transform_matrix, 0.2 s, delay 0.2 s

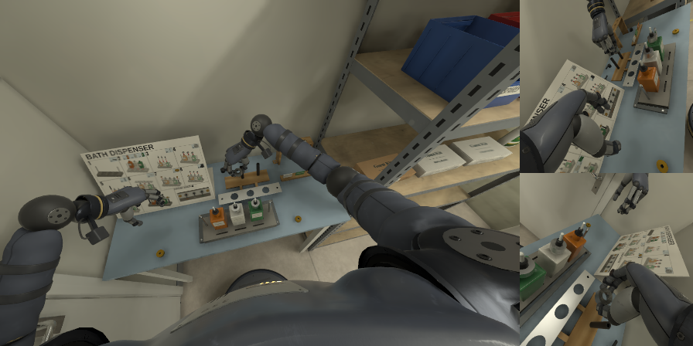R 542 -28 162, 1 0 -100, -11 99 0, 23, tips 15 28 124, 24 66 125, 5 65 125, -10 43 56, -22 42 51. L 411 274 216, 0 0 -100, -71 71 0, 62, tips 15 -8 125, 24 -85 125, 6 -85 125, -10 -40 66, -21 -39 60. Base. Camera 121 -17 738, 56 -13 -82, -23 -97 0
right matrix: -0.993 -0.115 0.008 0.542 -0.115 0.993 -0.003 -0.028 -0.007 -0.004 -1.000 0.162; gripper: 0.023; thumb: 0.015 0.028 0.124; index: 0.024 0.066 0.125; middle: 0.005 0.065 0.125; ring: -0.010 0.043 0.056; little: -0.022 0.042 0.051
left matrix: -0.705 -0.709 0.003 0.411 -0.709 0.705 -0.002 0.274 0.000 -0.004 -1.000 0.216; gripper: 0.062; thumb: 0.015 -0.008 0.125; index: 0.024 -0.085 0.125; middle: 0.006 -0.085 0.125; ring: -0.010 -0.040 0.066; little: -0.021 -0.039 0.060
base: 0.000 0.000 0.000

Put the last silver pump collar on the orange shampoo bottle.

right matrix: -0.845 -0.535 -0.002 0.468 -0.535 0.845 0.001 0.030 0.001 0.002 -1.000 0.193; gripper: 0.008; thumb: 0.017 0.058 0.112; index: 0.021 0.049 0.120; middle: 0.006 0.050 0.119; little: -0.021 0.041 0.052
left matrix: -0.705 -0.709 0.003 0.411 -0.709 0.705 -0.002 0.275 -0.001 -0.004 -1.000 0.216; thumb: 0.015 -0.009 0.125; index: 0.024 -0.086 0.125
